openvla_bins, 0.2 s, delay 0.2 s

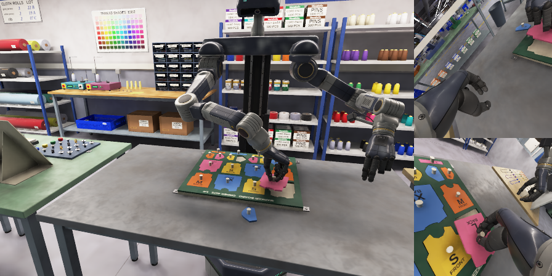R 246 145 916, -1 95 33, 98 -5 18, 4, tips 15 36 124, 24 54 126, 6 55 125, -10 42 59, -22 41 53. L 541 124 833, 1 94 33, 57 -28 78, 22, tips 15 -28 125, 24 -65 125, 6 -66 126, -10 -40 66, -22 -39 59. Base. Camera 513, -1 -94 -33

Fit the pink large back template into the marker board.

134 133 130 126 124 126 0 128 128 128 128 128 128 128 128 128 128 128 128 128 128 128 128 128 128 128 128 128 58 128 128 128 128 128 128 128 128 128 128 128 128 128 128 128 128 128 128
